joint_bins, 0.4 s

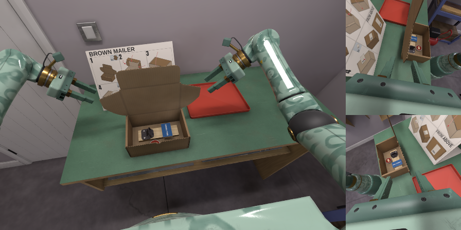R joints 50 29 -20 69 122 -121 -22, 545 -225 246, 4 70 -71, 99 -12 -7, 63. L joints 60 32 -38 53 131 -111 -44, 565 230 232, -1 -73 -68, -100 0 2, 44. Torso joints 484. Base. Camera 102 -12 635, 62 -10 -78, -15 -99 0

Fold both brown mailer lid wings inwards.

149 110 133 64 125 117 70 147 126 127 129 129 126 133 126 102 128 128 128 128
